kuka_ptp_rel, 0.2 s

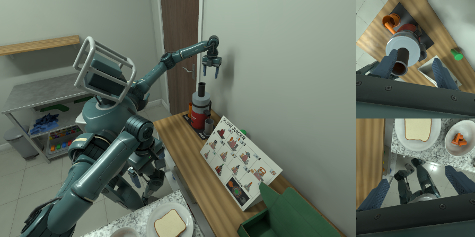R joints 139 64 -99 122 -53 108 -91, 299 -258 405, 0 -1 -100, -45 -89 0, 110. L joints 125 58 -104 59 -82 113 -109, 476 496 404, 0 -1 -100, 94 -33 0, 68. Torso joints 418. Base. Camera 476 -579 939, -16 75 -65, 98 18 -4

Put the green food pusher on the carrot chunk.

R: PTP_REL {A1 -0.03, A2 0.01, A3 -0.02, A4 -0.03, A5 -0.04, A6 0.00, A7 -0.05}
L: PTP_REL {A1 -0.34, A2 -0.52, A3 -0.46, A4 1.15, A5 -4.22, A6 -3.39, A7 -7.20}
